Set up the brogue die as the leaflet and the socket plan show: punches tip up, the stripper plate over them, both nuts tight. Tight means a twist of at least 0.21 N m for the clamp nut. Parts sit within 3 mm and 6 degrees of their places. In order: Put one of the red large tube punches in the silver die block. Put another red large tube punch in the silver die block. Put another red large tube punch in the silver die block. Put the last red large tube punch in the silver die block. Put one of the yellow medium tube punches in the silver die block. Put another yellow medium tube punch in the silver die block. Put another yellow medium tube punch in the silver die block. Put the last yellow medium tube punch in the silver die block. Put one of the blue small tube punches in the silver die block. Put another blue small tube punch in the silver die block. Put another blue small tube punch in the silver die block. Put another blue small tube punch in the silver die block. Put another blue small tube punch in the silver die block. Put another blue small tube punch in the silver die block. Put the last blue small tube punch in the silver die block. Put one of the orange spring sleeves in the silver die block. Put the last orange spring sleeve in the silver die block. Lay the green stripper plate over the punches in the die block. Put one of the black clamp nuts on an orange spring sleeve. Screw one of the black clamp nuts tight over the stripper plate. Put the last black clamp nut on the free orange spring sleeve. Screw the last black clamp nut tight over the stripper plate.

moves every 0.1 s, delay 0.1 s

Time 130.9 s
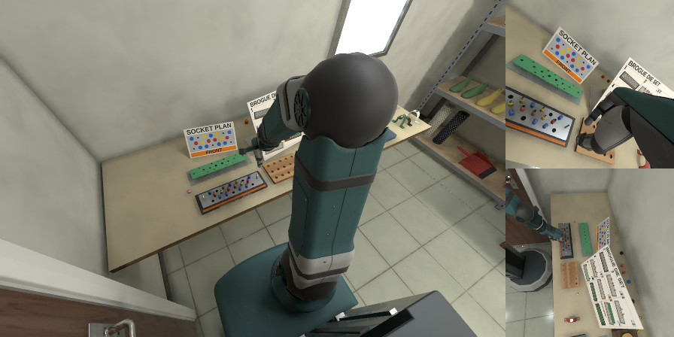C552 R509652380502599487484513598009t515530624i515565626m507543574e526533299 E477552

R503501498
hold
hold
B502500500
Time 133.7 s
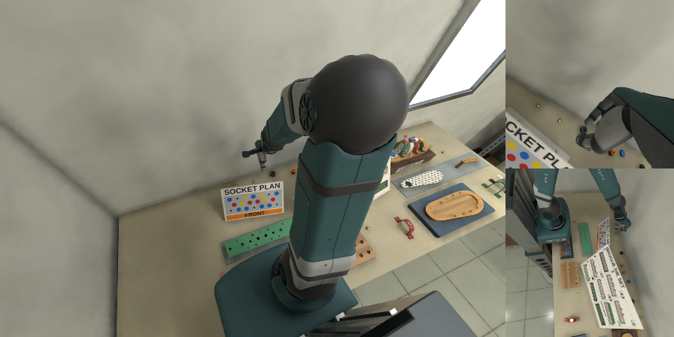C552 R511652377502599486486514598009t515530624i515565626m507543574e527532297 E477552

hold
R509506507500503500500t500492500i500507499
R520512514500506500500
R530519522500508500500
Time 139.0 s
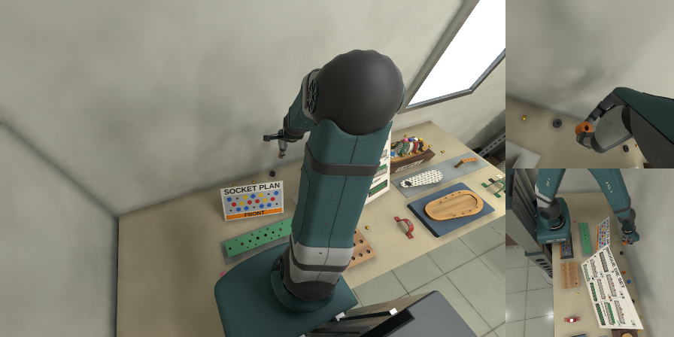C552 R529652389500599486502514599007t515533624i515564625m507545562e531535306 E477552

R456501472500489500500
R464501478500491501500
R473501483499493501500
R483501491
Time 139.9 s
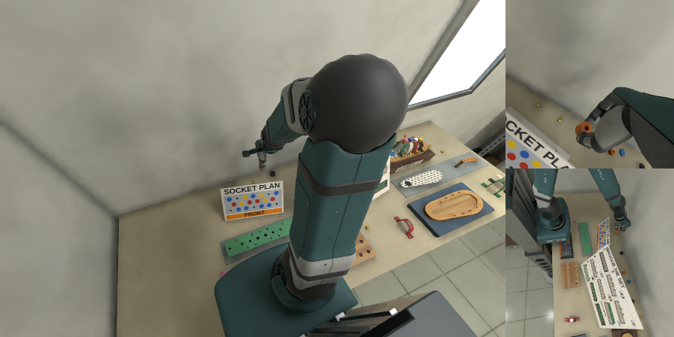C552 R511652378502599486486514598007t515533624i515564625m507545562e526532297 E477552

B498500500
B491500499
B481500497
B471500495
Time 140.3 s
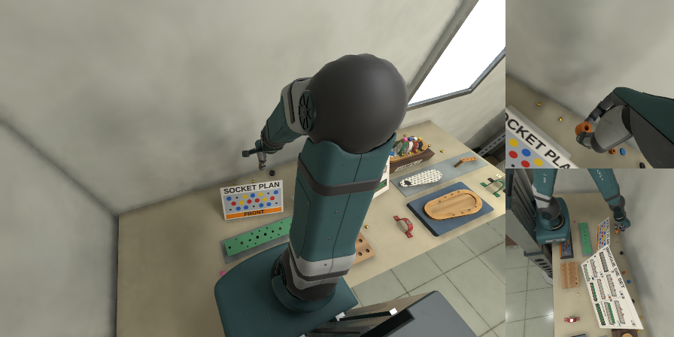C552 R511653377502599485486515598007t515533624i515564625m507545562e526532298 E477552

B462500494
Rt500507498 B453500492
B445501491
B438501490
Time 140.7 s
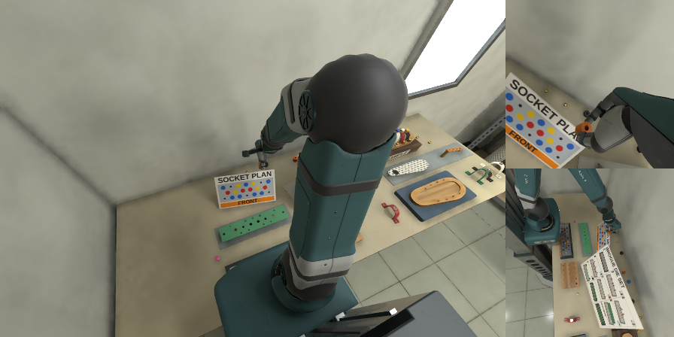C552 R511653377502599485486515598007t515532624i515564625m507545562e525532300 E477552

B434501491
B430501492
B428501491
B427501491
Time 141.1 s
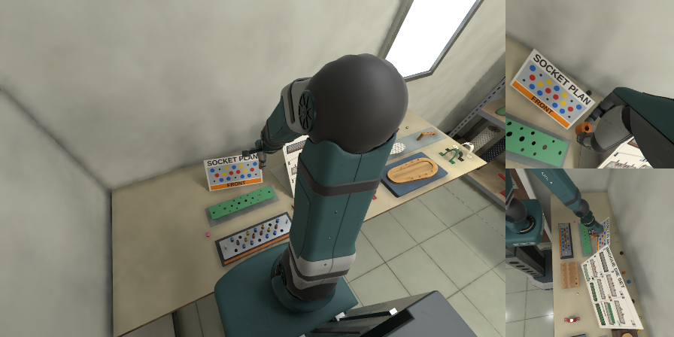C552 R511652378502599486486515598007t515532624i515563625m507545562e525532301 E477552

B428501490
R500500500 B431501491
B435500492
B441500493
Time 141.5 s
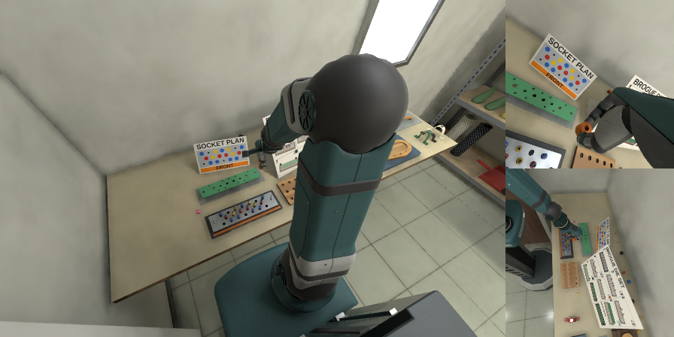C552 R511652378502599486486514598007t515532624i515563625m507545562e525532301 E477552

B447500492
B455500492
B463500494
B473500496
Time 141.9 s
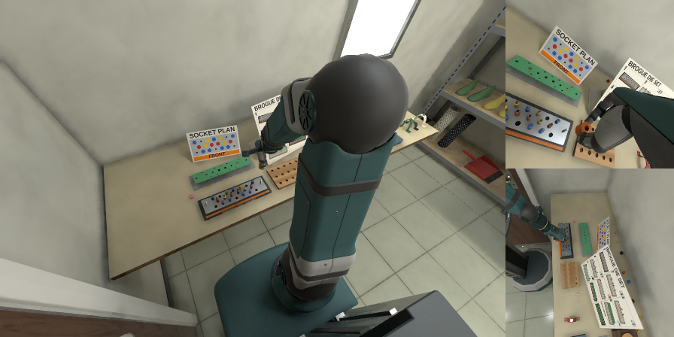C552 R511652378502599486486514598007t515532624i515563625m507545562e525532299 E477552

B483500497
hold
hold
hold
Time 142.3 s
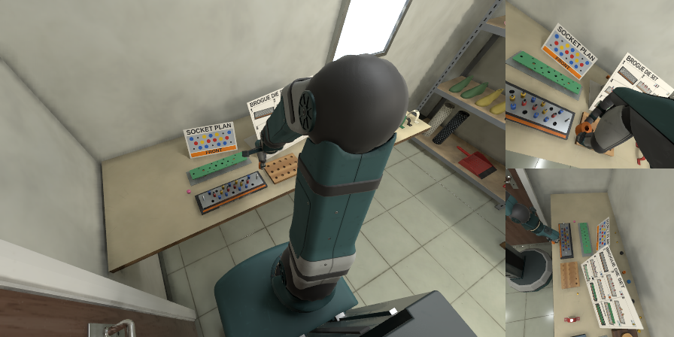C552 R511652378502599486486514598007t515532624i515563625m507545562e526532298 E477552

hold
hold
hold
R500502501
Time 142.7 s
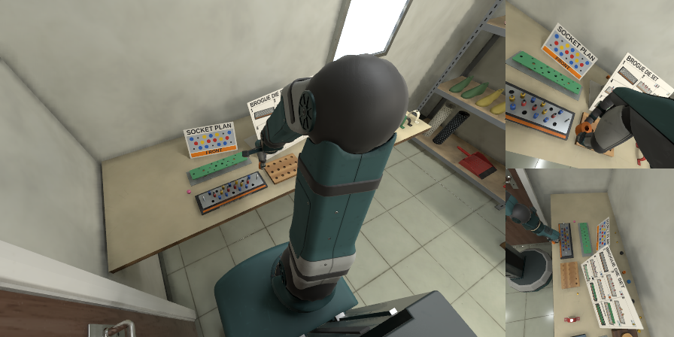C552 R511652378502599486486514598007t515532624i515563625m507545562e526532298 E477552

R498511507
R497522514
R495534522500499500500
R494541526
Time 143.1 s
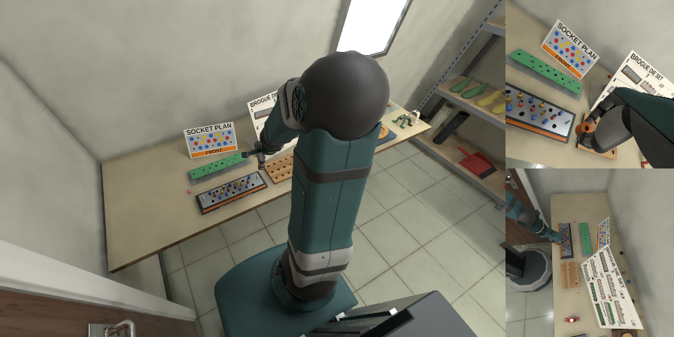C552 R510658381502599485486515598007t515532624i515563625m507545562e526534303 E477552

R494542525501499500500
R494540521
R496533513
R498524507
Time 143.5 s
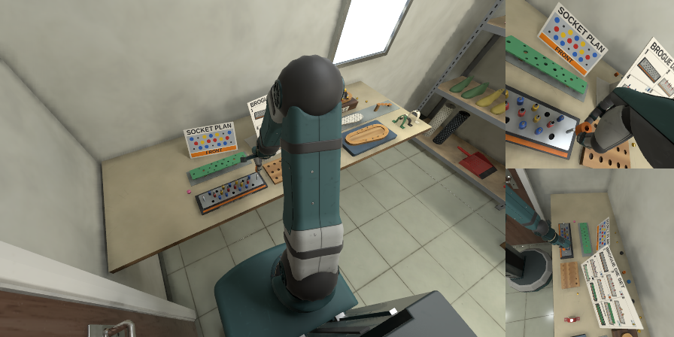C552 R508673390502599485485515598007t515532624i515563625m507545562e522543323 E477552

R499513502
hold
R500500500
hold
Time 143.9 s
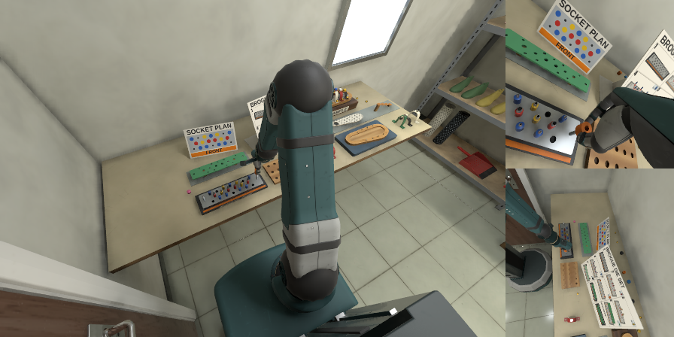C552 R507680392502599486485514598007t515532624i515563625m507545562e521547329 E477552

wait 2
R500501500
R501504501
R501505502
R501506502
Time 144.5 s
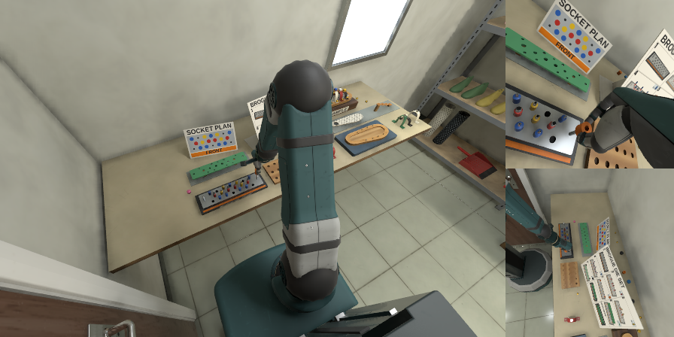C552 R508681392502599486485514598007t515532624i515563625m507545562e521548329 E477552

R500506500
R500506499
R500506500
R500506500
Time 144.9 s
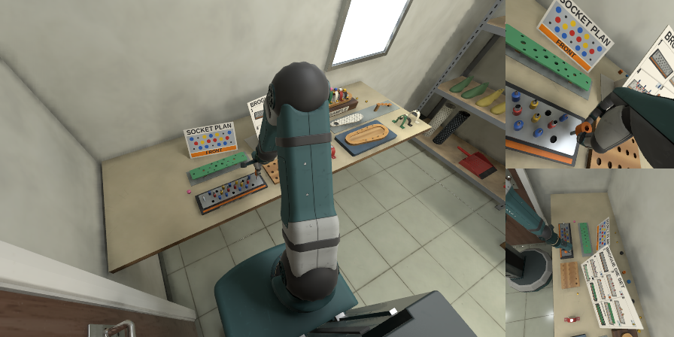C552 R508683392502599486485514598007t515532624i515563625m507545562e521549331 E477552

R500506500
R500506500
R500506500
R500506500
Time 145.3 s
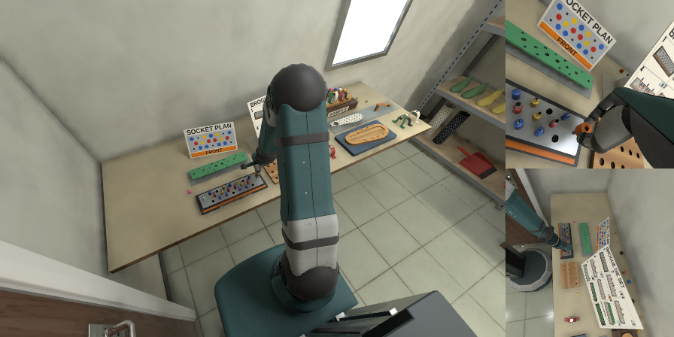C552 R508686392502599486485514598007t515532624i515563625m507545562e521551333 E477552

R500506500
R500506500
R500506500t502508498
R500506500
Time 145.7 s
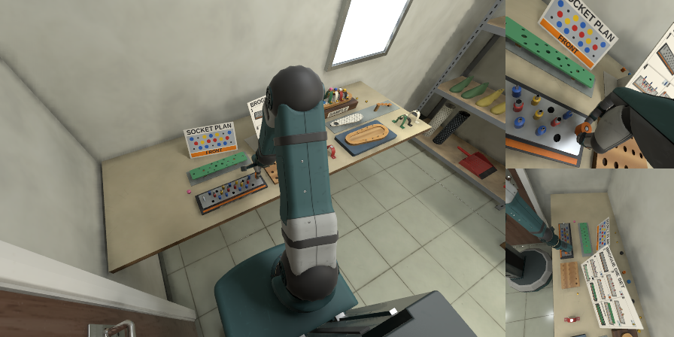C552 R508688392502599486485514598007t515532624i515563625m507545562e520552335 E477552

R500506500
R500506500
R500506500
R500506500
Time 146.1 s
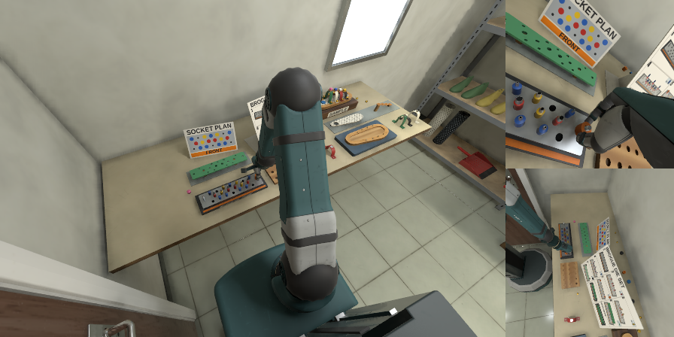C552 R508691392502599486485514598007t515532624i515563625m507545562e520554336 E477552

R500505500
hold
hold
Rt500507498i501494498
Rt500503499i500497499
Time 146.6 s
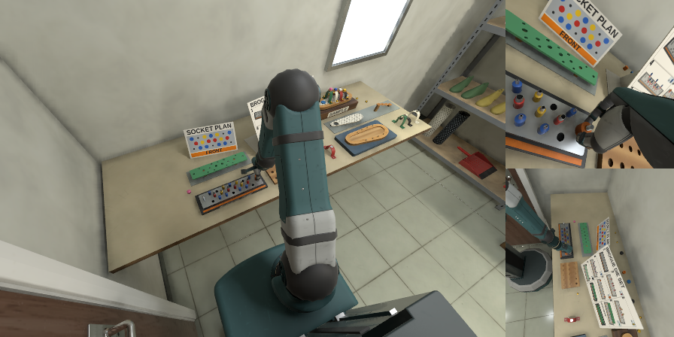C552 R508692392502599486485514598007t516532624i515563625m507545562e520555338 E477552

Rt500499500i500501500
Rt500497500i500503500
Rt500496500i500505500
Rt500492500i500508500m500499504
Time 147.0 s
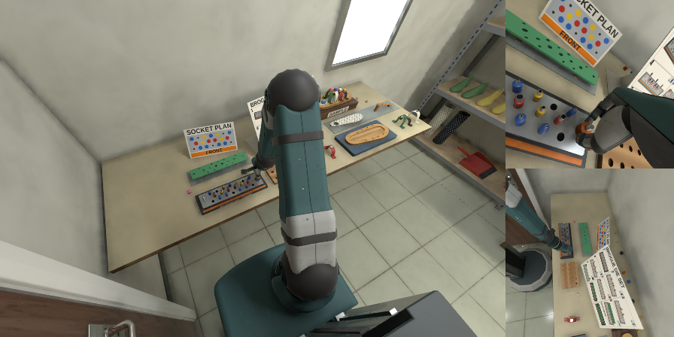C552 R508692392502599486485514598009t515530624i515564625m507545562e520555337 E477552

Ri500505501m500499506
Rt500496500m499500506
R500499500m499500506
R500490500m500500506
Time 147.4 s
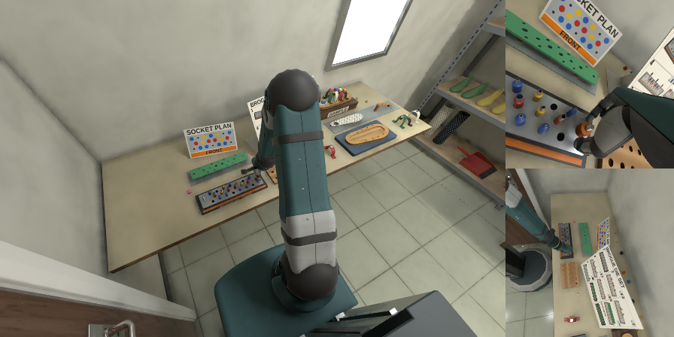C552 R508693392502599486485514598020t515523624i515571625m507544567e520555338 E477552

R500477500m500499504
R500463500500499499500m500500502
R500453500500497498500m500500501
R500448500500495498500
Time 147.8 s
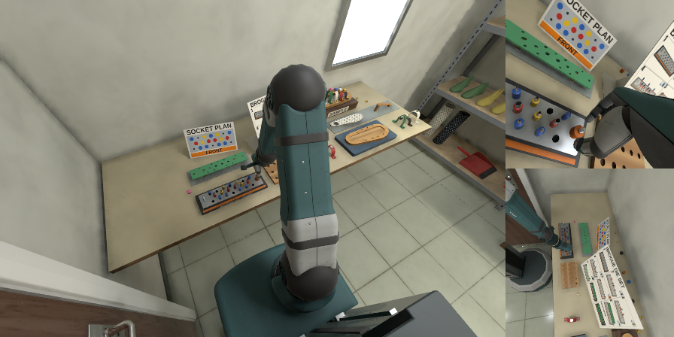C552 R508684392503599486484514598020t515522624i515571626m506543573e521550332 E477552

R499446499500495497500m500500501
R500447497500495497500
R501449493500495497500
R504464480499496498500
